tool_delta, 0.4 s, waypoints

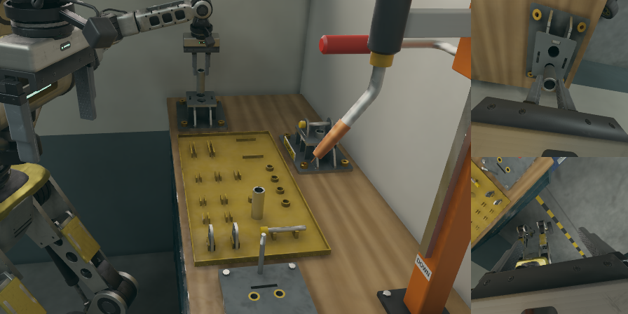R -204 258 499, 0 100 0, -27 0 -96, 110. L -91 497 1412, -2 99 11, -99 0 -13, 27. Base. Camera 653, 2 50 87, 100 -4 0

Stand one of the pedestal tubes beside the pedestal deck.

R500500500 L500500505500500500490 B500500500
